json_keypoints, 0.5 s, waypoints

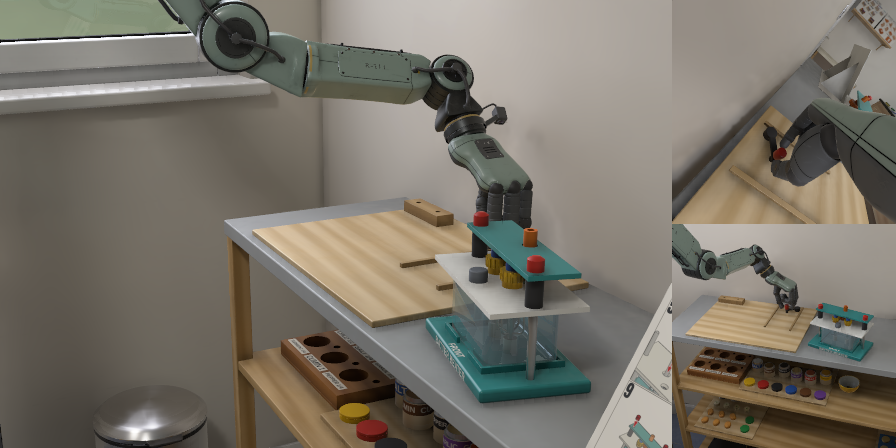R 691 -192 47, 0 -3 -100, 15 -99 3, 12, tips 19 34 148, 20 78 150, 8 52 90, -14 48 79. Camera 3 -1412 477, 31 91 -28, 94 -33 -1
{"arm": {"points": [690.8, -187.8, 167.0, 688.2, -175.8, 46.6, 693.2, -207.8, 47.6], "thumb": [19.2, 33.9, 148.4], "index": [20.4, 78.5, 149.9], "middle": [8.3, 52.5, 89.5], "ring": [-13.6, 48.3, 79.4]}}

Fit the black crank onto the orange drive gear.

{"arm": {"points": [690.7, -187.9, 166.9, 688.7, -178.6, 46.5, 692.9, -205.2, 47.4], "thumb": [19.2, 37.9, 148.5], "index": [20.4, 74.5, 149.9], "middle": [8.2, 52.5, 89.7], "ring": [-13.6, 48.0, 78.7]}}
